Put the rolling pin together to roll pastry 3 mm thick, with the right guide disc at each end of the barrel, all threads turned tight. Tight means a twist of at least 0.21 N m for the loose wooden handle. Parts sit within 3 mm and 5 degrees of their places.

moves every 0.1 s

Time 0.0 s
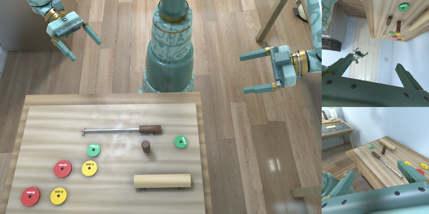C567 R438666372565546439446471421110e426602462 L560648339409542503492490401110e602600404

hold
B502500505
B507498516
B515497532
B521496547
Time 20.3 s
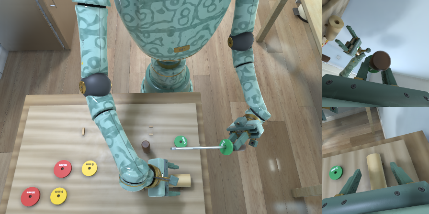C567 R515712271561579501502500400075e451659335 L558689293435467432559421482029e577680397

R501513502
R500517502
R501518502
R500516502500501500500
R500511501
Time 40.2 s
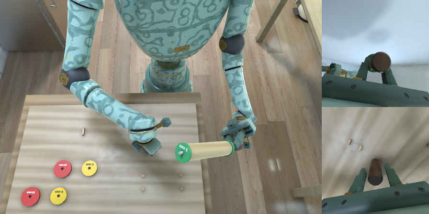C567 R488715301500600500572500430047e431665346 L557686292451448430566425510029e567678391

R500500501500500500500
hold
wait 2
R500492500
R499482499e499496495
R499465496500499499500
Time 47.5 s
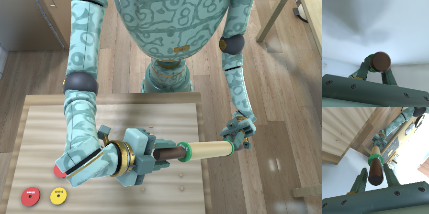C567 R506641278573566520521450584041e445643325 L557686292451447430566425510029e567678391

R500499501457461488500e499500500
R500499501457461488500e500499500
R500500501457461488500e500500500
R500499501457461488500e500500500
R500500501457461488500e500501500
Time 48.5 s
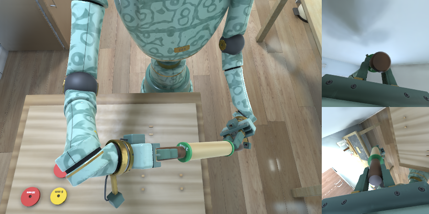C567 R506641279572566520431571514029e445644325 L557686292451447430566425510029e567678391

hold
R500500500503503501500
R500499501518516505500
R500499501534531510500
R500499501543539512500
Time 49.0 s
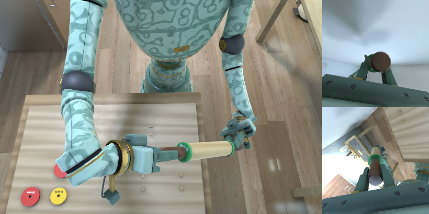C567 R506641279572566520432562540029e442642325 L557686292451448430566425510029e567678392

R500499501544541512500
R500499501544541512500
R500499501545541512500e486490499
R500499501545541512500
R500500501545541512500
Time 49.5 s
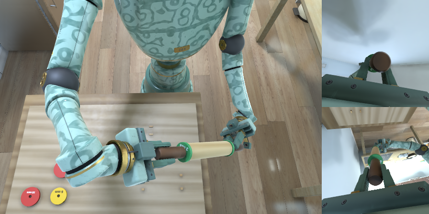C567 R506641279573566521482488598029e434636324 L557686292451448430566425510029e567678392

R500499501544540512500
R500499500544541513500
R500499500544541513500
R500500501544541513500
R500500501544541512500
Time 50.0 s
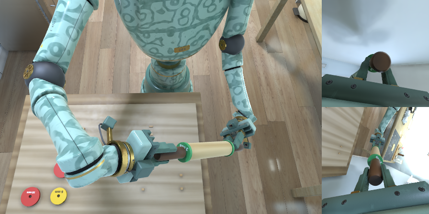C567 R506641279573565521552428546029e427628323 L557686292452448430566425510029e567678392

R500499501544541513500
R500499501545541513500
R500499500545541513500
R500500500544541512500
R500499501544541512500
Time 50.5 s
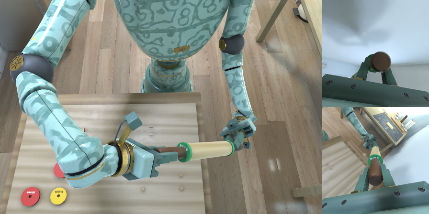C567 R506641278573565521564447443029e423621323 L557686292452448430566425510029e567678392

R500499501544541513500
R500499501541539512512
R500500500527525507500
R500500501510510503500
R500499501
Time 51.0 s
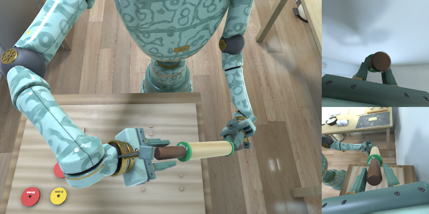C567 R506641279573565520526500404041e421616323 L557686292451447430566425510029e567678391

hold
hold
R500499501484485495500
R500499500467470490500
R500500500459462488500
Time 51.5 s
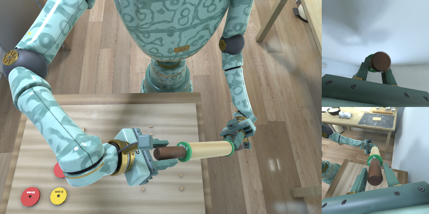C567 R506641279573565520544477413041e422618323 L557686292451447430566425510029e567678391

R500500501459462489500
R500500501458462489500
R500499501458462488500
R500500501459463488500
R500500501459463488500
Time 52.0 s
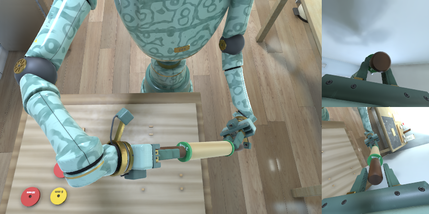C567 R506641278573565520567426495041e425625323 L557686292451447430566425510029e567678391

R500499501459462489500
R500499501459462489500
R501500501459463488500
R500500501458463488500e511516501
R500499501458463489500
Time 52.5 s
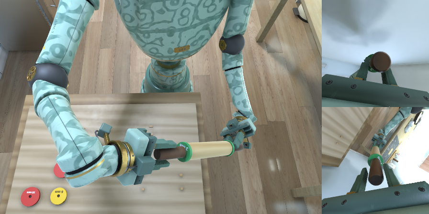C567 R506641279573565520525447581041e429632324 L557686292451447430566425510029e567678391

R500499501459462489500
R500500501459462489500
R501500501458462488500
R500499501458462488500
R500499501459463488500e517512501
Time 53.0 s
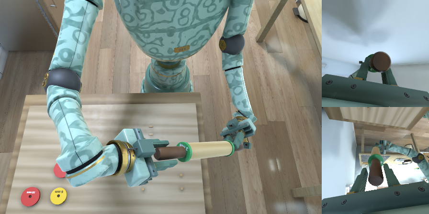C567 R506641279573566520458519589041e436638324 L557686292451447430566425510029e567678391

R500500501459463489500
R501500501461465489480
R500499501475478493500
R500499501490492498500
hold
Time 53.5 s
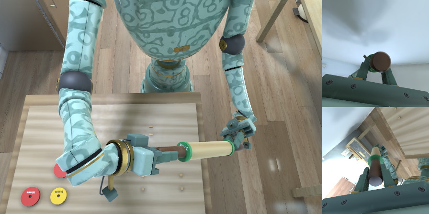C567 R506641279573566520433562540029e442642325 L557686292451447430566426510029e568678391

R500499501503503501500
R500500500518516505500
R500500501534531510490e488492498
R500499501543539512500
R500499501545541512500
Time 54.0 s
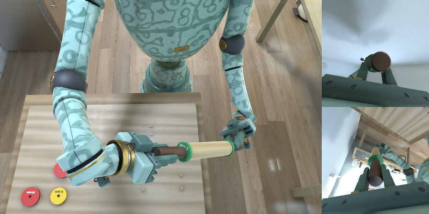C567 R506641279572566520450530581029e437639324 L557686292452447430566426510029e567678391

R500499501545541512500
R500499501545541512500
R500499501545541512500e488489499
R500499501544541512500
R500499500544541513500
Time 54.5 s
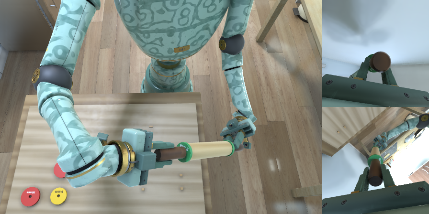C567 R506641279572566521520451585029e430632324 L557686292452447430566426510029e567678392

R500499500545541513500
R500499500544541513500
R500499501544541513500
R500499501544542513500
R500499501544541512500
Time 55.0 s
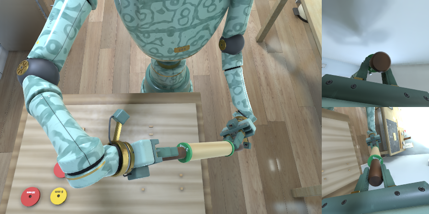C567 R507641279573565521568427494029e425624323 L557686292452448430566425510029e567678392

R499499500544541512500
R500499500544541513500
R500499500544541513500
R500499501544541513500
R500500501544542513500
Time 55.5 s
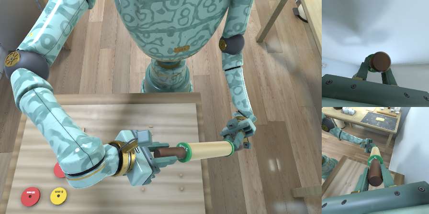C567 R507641279573565521546476415029e422617323 L557686292451448430566425510029e567678392

R499500500541539512512
R499500500526525508500
R500499500510510503500
hold
hold
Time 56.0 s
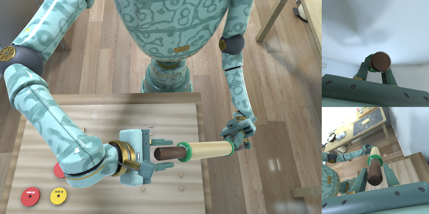C567 R507641278573565520504526403041e421614323 L557686292451447430566425510029e567678391

hold
R500499501482484495500
R500499501464468490500
R500499501456460487500
R500500501456459488500
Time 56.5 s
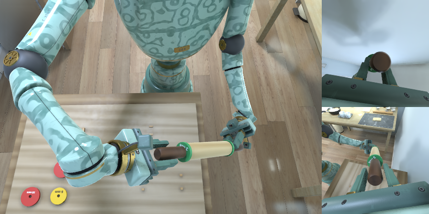C567 R506641279573565520545476414041e422617323 L557686292451447430566425510029e567678391

R500500501455459488500
R500500501455460487500
R500499501456460487500
R500499501456460488500
R500500501456460488500
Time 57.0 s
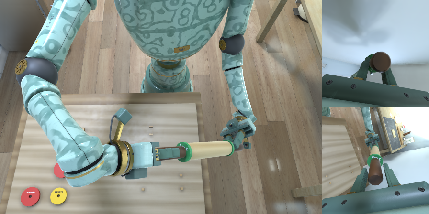C567 R506641279573565520566425503041e425625323 L557686292451447430566425510029e567678391

R501500501455459488500
R500499501455459487500
R500499501456460487500
R500500501456460488500
R500500501455460488500
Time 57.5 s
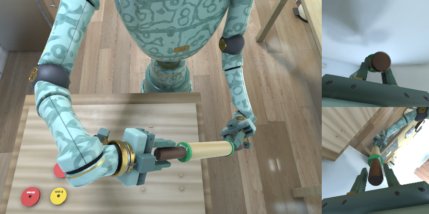C567 R506641279573565521514456589041e430632324 L557686292451447430566425510029e567678391

R500499501455459488500e515515501
R500500501456460488500
R501500501456460488500
R501499501456460488500
R500499501456460487500
